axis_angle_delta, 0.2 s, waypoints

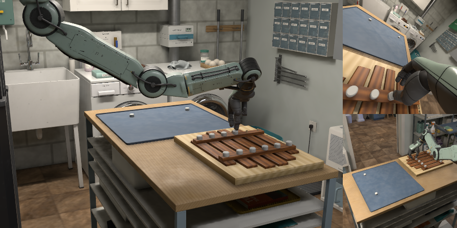R 762 -25 79, 0 -2 -100, 27 96 -2, 24, tips 20 35 148, 30 78 150, 8 78 150, -13 48 79. Base. Camera 26 -1492 568, 30 92 -27, 95 -31 0

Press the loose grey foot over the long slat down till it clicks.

position: -1.1 1.5 1.2; rotation: 1.00 -0.10 0.01 1.3; gripper: 2.8; thumb: -0.2 -0.5 0.2; index: 0.0 0.0 0.0; middle: 0.0 0.0 0.0; ring: 0.0 0.0 0.0
base: 0.0 0.0 0.0
